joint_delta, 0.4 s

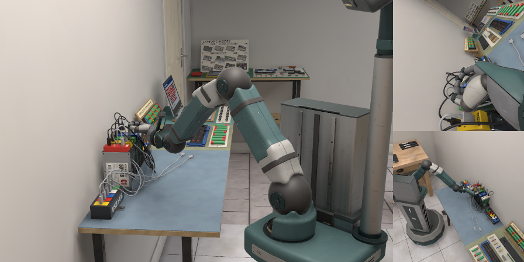R joints 91 30 106 -45 107, 69 -709 215, 55 -82 15, -78 -57 -25, 0, tips 19 39 107, 23 52 109, 7 45 62. Torso joints 494. Base. Camera 1019 647 681, -66 -69 -29, -72 70 -2

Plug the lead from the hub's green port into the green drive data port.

R498521506429467500t500508495i498493495 B500500500
